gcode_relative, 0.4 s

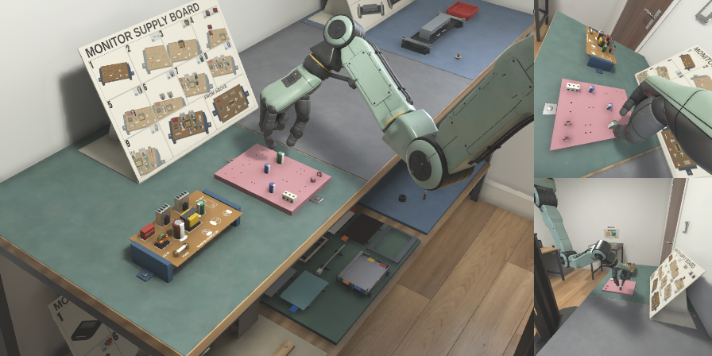R 477 -354 69, 2 1 -100, 92 40 3, 11, tips 19 35 149, 21 78 150, 8 52 89, -13 48 80. Camera 479 887 876, 2 -81 -59, -100 -6 6

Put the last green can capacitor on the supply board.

G91 G1 X0.2 Y1.1 Z-23.2 A0.0 B0.0 C0.0 S11.3
